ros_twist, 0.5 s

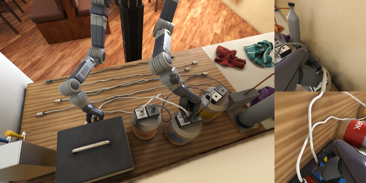R 636 -398 54, 72 -28 -63, 1 92 -40, 0, tips 20 36 124, 18 55 125, 7 45 63, -10 42 56, -22 42 51. L 765 -11 231, 67 -20 -72, -29 -96 -1, 0, tips 22 -39 124, 18 -48 122, 6 -45 63, -10 -43 56, -22 -42 51. Base. Camera 885 -253 736, -50 15 -85, 28 96 0

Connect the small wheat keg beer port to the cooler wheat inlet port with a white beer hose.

right_twist: {linear: {x: 0.000, y: 0.000, z: 0.000}, angular: {x: 0.00, y: 0.00, z: 0.00}}
right_gripper: {position: 0.000}
right_thumb: {thumb_x: 0.000, thumb_y: 0.000, thumb_z: 0.000}
right_index: {index_x: 0.000, index_y: 0.000, index_z: 0.000}
right_middle: {middle_x: 0.000, middle_y: 0.000, middle_z: 0.000}
right_ring: {ring_x: 0.000, ring_y: 0.000, ring_z: 0.000}
right_little: {little_x: 0.000, little_y: 0.000, little_z: 0.000}
left_twist: {linear: {x: -0.009, y: -0.006, z: -0.005}, angular: {x: 0.00, y: 0.00, z: 0.00}}
left_gripper: {position: 0.000}
left_thumb: {thumb_x: 0.000, thumb_y: 0.000, thumb_z: 0.000}
left_index: {index_x: 0.000, index_y: 0.000, index_z: 0.000}
left_middle: {middle_x: 0.000, middle_y: 0.000, middle_z: -0.002}
left_ring: {ring_x: 0.000, ring_y: 0.000, ring_z: 0.000}
left_little: {little_x: 0.000, little_y: 0.000, little_z: 0.000}
cmd_vel: {linear: {x: 0.000, y: 0.000}, angular: {z: 0.000}}
